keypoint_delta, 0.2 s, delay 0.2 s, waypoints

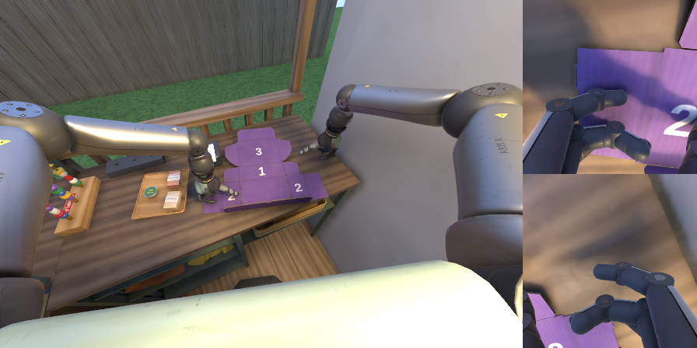R 282 595 559, 2 99 15, 100 -2 -5, 58, tips 0 -97 132, 23 -7 135, 0 -21 98, -23 -7 134. L -205 649 361, -6 100 0, 99 6 16, 61, tips 0 100 129, 23 7 134, 0 22 97, -23 7 134. Base. Head -7 53. Camera 656, 0 80 60, 100 0 0

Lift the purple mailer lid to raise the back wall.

R501530562465476546470506528t500499500i500500500m500500500r500501500 L504511499472501494503497498t500489509i500494504m500500500r500498503 B500500500 E499501
